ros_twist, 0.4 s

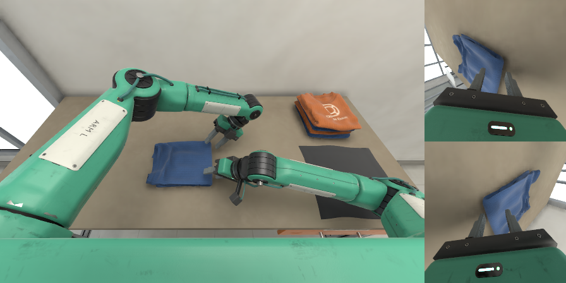R 417 -4 850, 28 62 -73, -2 76 65, 47. L 557 -4 848, -19 63 -75, 0 -76 -64, 46. Base. Head 0 52. Camera 130 -2 1407, 61 0 -79, 0 -100 0

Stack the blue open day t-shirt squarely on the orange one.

right_twist: {linear: {x: 0.002, y: -0.001, z: -0.003}, angular: {x: 0.01, y: 0.01, z: -0.01}}
right_gripper: {position: 0.047}
left_twist: {linear: {x: 0.000, y: -0.002, z: -0.003}, angular: {x: 0.01, y: 0.00, z: 0.00}}
left_gripper: {position: 0.046}
cmd_vel: {linear: {x: 0.000, y: 0.000}, angular: {z: 0.000}}
head: {pan: 0.00, tilt: 0.00}
